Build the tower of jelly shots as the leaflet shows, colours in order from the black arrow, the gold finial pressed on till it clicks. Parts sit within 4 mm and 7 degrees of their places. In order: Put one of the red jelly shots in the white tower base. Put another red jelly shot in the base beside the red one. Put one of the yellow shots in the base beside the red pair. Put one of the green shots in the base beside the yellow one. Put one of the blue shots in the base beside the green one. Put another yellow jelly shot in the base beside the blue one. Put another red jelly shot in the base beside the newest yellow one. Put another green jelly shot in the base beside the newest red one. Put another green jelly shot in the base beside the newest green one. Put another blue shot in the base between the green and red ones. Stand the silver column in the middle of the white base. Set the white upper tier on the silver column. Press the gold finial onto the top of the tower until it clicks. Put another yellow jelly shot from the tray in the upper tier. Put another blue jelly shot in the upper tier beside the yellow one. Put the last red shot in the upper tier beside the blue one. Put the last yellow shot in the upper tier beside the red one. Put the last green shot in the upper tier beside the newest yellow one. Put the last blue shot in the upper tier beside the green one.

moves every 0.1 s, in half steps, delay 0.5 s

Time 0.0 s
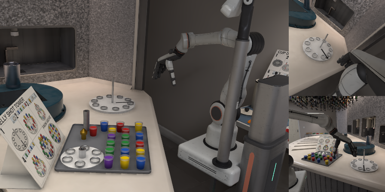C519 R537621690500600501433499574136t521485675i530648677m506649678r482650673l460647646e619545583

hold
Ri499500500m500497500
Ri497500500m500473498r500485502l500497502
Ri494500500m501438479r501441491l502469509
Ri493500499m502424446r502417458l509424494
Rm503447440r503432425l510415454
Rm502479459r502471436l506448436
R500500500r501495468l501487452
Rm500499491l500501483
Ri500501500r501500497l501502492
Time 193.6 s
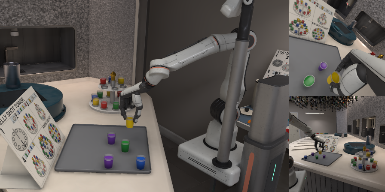C519 R490640590501600498416502554021t522537676i521593678m510564589r486561579l469559572e616543600

R463480600
R462480601
R462480601
R463480600
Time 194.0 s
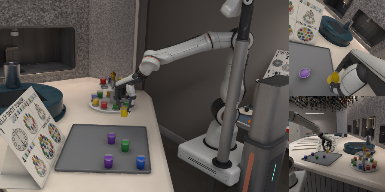C519 R482636612501600498416501554021t522537676i521593678m510564589r486561579l469559572e611543598

R464480598
R463480600
R463482600
R463482600
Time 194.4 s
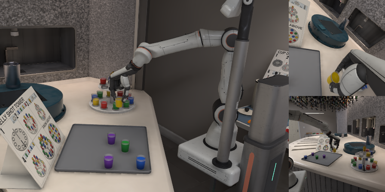C519 R473631635501600499416501554021t522537676i521593678m510564589r486561579l469559572e601543600

R463480600
R464480598
R463482600
R464482598
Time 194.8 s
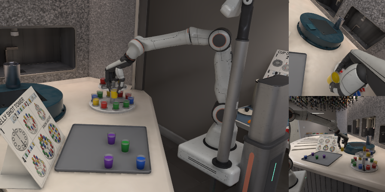C519 R464627656501600499416501554021t522537676i521593678m510564589r486561579l469559572e589545606

R465484596
R467486588t500513497i502488497
R473496573
R482504550
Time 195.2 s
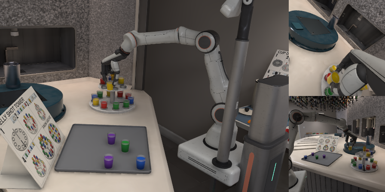C519 R456623678501600499416501554021t522537676i521593678m510564589r486561579l469559572e577551616

R490508527
R497506508
hold
hold
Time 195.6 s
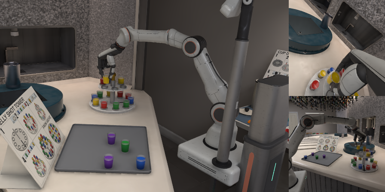C519 R448620698501600499416501554020t521537676i521594678m510564589r486561579l469559572e565560628

hold
R503498499502500501500
hold
R503504499
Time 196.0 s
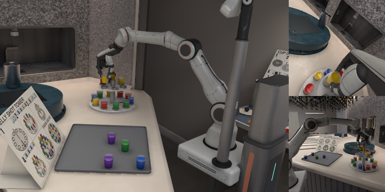C519 R447622701500600500416500554020t521537676i521594678m510564589r486561579l469559572e563562630

R502518501
R502528501
R502528501
R503522499
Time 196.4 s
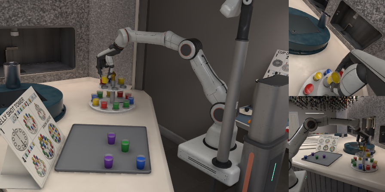C519 R447622701500600501416499554020t521537676i521594678m510564589r486561579l469559572e563562630

R503518499
R503512499t501506499i501494499
R503506499t500501500i500499500
Rt500499500i500501500
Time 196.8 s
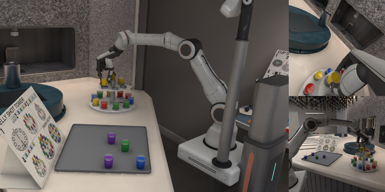C519 R446628701500600500416500554020t521537676i521594678m510564589r486561579l469559572e563562630

Rt500498500i500501500
R503496499t500498500i500502500
R503492499t500497500i500503500
R504480498t500496500i500506500m500498506r500498505l501498505
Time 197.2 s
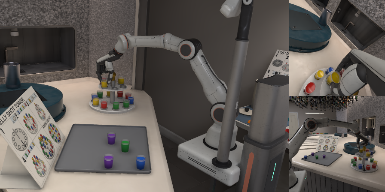C519 R446631701500600500416499554021t521537676i521594678m510564589r486561579l469559572e563562630

R506462494500498500500m499499508l500498505
R511458476500492500500m499500508r500497509l501498508
R519466448500484500500m500500508r500499506l501499506
R527480425500476500500t501500500m500499507r500500505l500500504
R531492411500472500500m500499505r500500503l500500502
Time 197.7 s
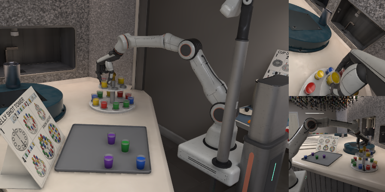C519 R446630701500600500416500554026t521533677i521598678m510564590r486561579l469559572e563562630

R532504404498468499500m500500503r500500503l500500502
R535510401498466499500
R533512400496466500500r500499502l501499502
R534512403496466500500
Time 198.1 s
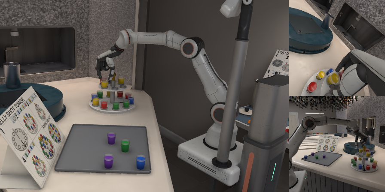C519 R449623693499600501411499547030t521531677i521602678m509562601r486558589l469556581e569556624

R532514404497464498500
R531514406498464499500
R531514411497464498500
R532516413497464498500
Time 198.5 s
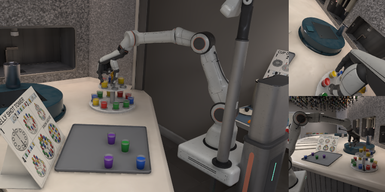C519 R455624672499600502403499524030t521531676i521602678m509562605r486558592l469556583e580549616

R529516414496464500500
R528516416496464500500
R529518417497464498500
R530520415497464498500
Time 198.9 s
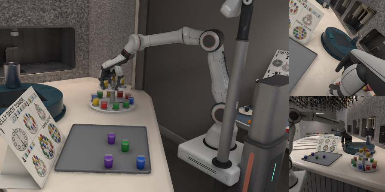C519 R462627651499600502400499497030t521531676i521602678m509562605r486557593l470555585e587546610

R529522414498464499500
R528522411498464499500
R530524408497464498500
R532526404497466498500
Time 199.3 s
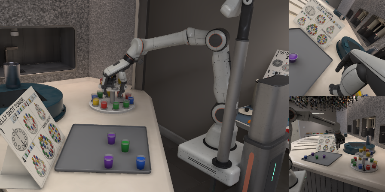C519 R468631633499600501405499470030t521531676i521602678m509562605r486557593l470555585e591545606

R532528404498468499500
R534528403498468499500
R532530404496470500500
R531530406496472500500
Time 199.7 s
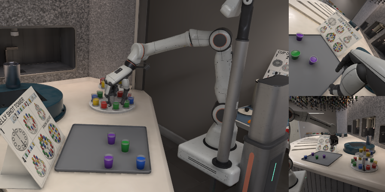C519 R474636613499600502416500445030t521531676i521602678m509562605r486557593l470555585e594544603

R532532409497474498500
R531532411498476499500
R525532423497480501500
R520530442496484500500
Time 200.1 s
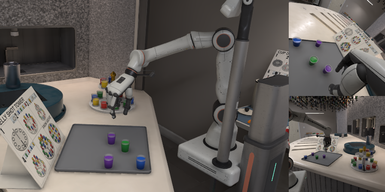C519 R481643592499600502432500426030t521531676i521602678m509562605r486557593l470555585e595544601

R513522465497490498500
R506514487
R502508497
R502504501499500502500
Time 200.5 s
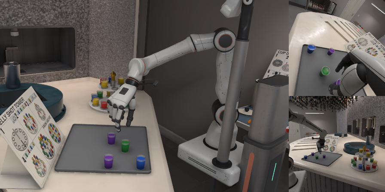C519 R487650572499600501448501415030t521531676i521602678m509562605r486557593l470555585e594544599

hold
hold
hold
hold
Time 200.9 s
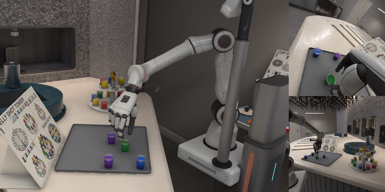C519 R489654565500600500453500412030t521531676i521602678m509562605r486557593l470555585e592544598

hold
R503498499
hold
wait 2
R502512501
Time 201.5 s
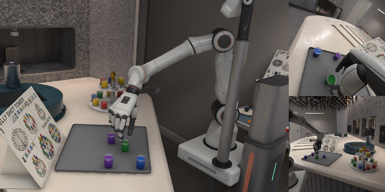C519 R489655565499600500453500412030t521531676i521602678m509562605r486557593l470555585e592544598

R502524501
R502532501
R502528501t500502500i500496500
R504522500t500505500i500494500
R502512501i500494500
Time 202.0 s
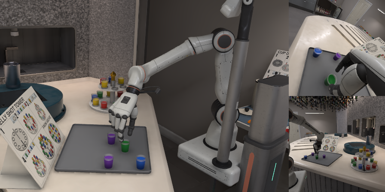C519 R489656565499600500453500412030t521531676i521602678m509562605r486557593l470555585e592544598

R502504501t500504500i500494500
R502502501t500504500i500494500
Ri500498499
Rt500503499i500495498
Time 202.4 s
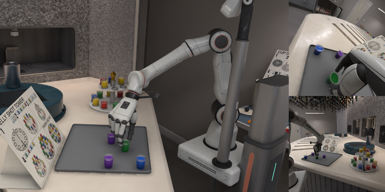C519 R489662565500600500453500412026t522533676i522599678m509562605r486557593l470555585e589545598

Rt500507498i501491497m500500496r500501496l500501497
Rt501512497i502487497r500500496l501501496
Rm500500495r500500496
R502494501i501489498m500500495r500500496l501501496
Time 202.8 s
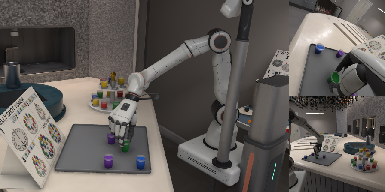C519 R489663565499600500453500412021t522536677i522595679m509562605r486557593l470555585e588545598

R502488501r500500496
R501472503m500500496r500501496l500501497
R499458509m500500496r500501496l500501497
R496448533500504500500
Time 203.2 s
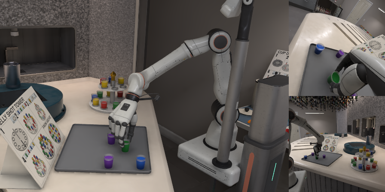C519 R489663565499600500453500412020t522537676i522593678m509562601r486557590l470556581e588545598

R492448557498508499500m500500496r499501496l500501497
R485454579498510499500m500500496l500501497
R481464592501510498500
R481470600501512498500m500502498r500502498
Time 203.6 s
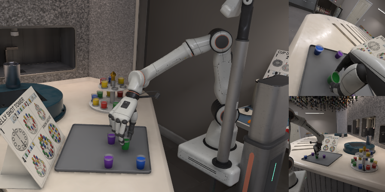C519 R489658566499600500453500412020t522537676i522594678m509562595r486558584l470558577e591544598

R483474601501512498500
R483474601503514499500
R482474602503514499500
R482474602503514499500
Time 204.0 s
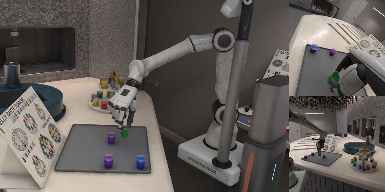C519 R486648582499600499447499415020t522537676i521594678m510562590r486559581l469559573e594544601

R481474600501516498500
R481476600501516498500
R483474601503516499500
R483474601503516499500
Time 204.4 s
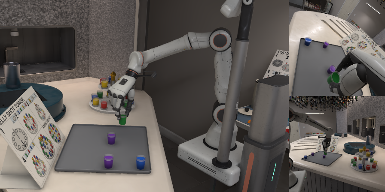C519 R482642603499600499439499421020t522537676i521594678m510564589r486560580l469559573e591545604

R484474599502516501500
R483476601503516499500
R483474601503514499500
R481474600502514501500
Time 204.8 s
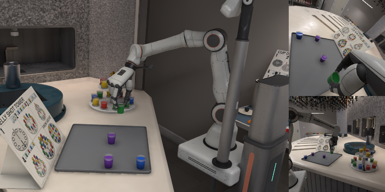C519 R477636626499600499430499429020t522537676i521594678m510564589r486560580l469559573e587546610

R483474598502514501500
R484474599502514501500
R485474597502512501500
R484474599503512499500
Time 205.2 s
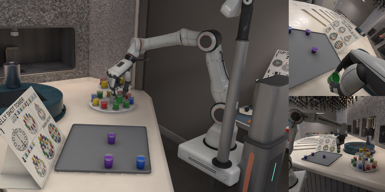C519 R473631648500600499422500437020t522537676i521594678m510564589r486560580l469559573e581549617

R483476598502512501500
R484478592502510501500
R486482586502508501500
R487492568502506501500
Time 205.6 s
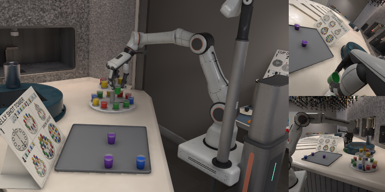C519 R469625670500600499416499446020t522537676i521594678m510564589r486560580l469559573e574555627

R493504548502506501500
R498506522
R500504507
R500502500
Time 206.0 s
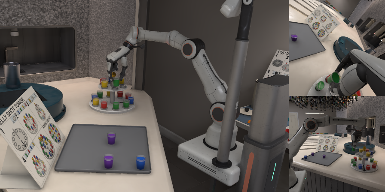C519 R465621690500600499412500452020t522537676i521594678m510564589r486560580l469559573e566566640

hold
R504498498502500501500
hold
hold
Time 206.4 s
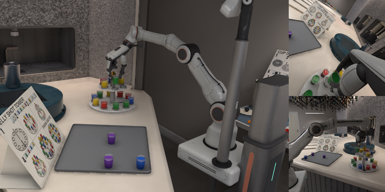C519 R463622697500600500411499454020t522537676i521594678m510564589r486560580l469559573e563571645

R501512498t500511498i502488497r499501499
R499524497
R499528497
R501526498
